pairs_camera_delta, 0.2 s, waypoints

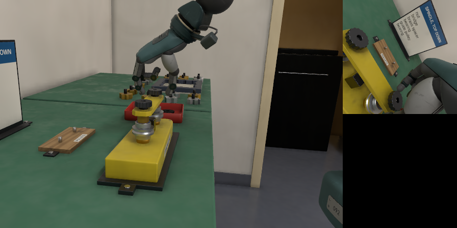R -37 -54 648, -2 83 56, -100 -5 4, 29, tips 15 16 124, 15 77 125, 6 44 74. Camera 245, 4 -96 -26

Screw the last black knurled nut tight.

position x=+0 y=+0 z=+0 rotation rx=+0.0 ry=+0.0 rz=+0.0 grip=-6 thumb thumb_x=+0 thumb_y=+4 thumb_z=+0 index index_x=+0 index_y=-5 index_z=+0 middle middle_x=+0 middle_y=+0 middle_z=-1
